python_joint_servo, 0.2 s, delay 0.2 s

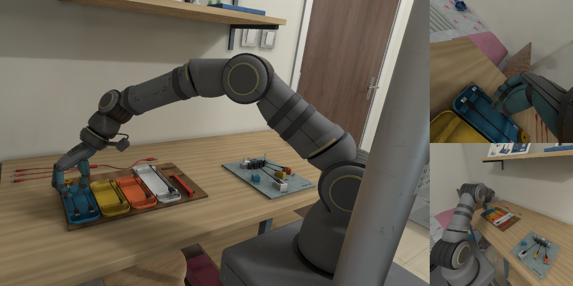R joints -31 47 6 69 34 47 -74, 463 400 59, 0 -1 -100, 2 100 -1, 9, tips 12 29 104, 20 50 105, 5 51 105. Torso joints 473. Base. Camera -179 476 409, 77 -54 -33, -55 -83 9
arm.servo_j([-0.549, 0.815, 0.112, 1.197, 0.595, 0.827, -1.284])
arm.gripper.move(0.009)
arm.move_thumb(0.012, 0.029, 0.104)
arm.move_index(0.020, 0.050, 0.105)
arm.move_middle(0.005, 0.051, 0.105)
torso.move(0.473)
base.move(0.000, 0.000, 0.000)

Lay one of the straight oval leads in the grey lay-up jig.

arm.servo_j([-0.547, 0.818, 0.115, 1.198, 0.597, 0.821, -1.290])
arm.gripper.move(0.010)
arm.move_thumb(0.012, 0.028, 0.104)
arm.move_index(0.020, 0.051, 0.105)
